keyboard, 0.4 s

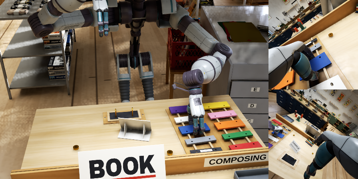R -160 525 1510, 0 100 0, 16 0 -99, 119, tips 21 -14 152, 30 130 154, 6 130 155. L 286 990 1315, -1 100 0, -21 0 98, 58, tips 21 -18 153, 30 -95 155, 6 -96 155. Base. Camera 1022, -1 50 86, 100 2 0

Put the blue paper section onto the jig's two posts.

L> r15 x17 thumb 0 -11 -1 index 0 8 0 middle 0 4 0
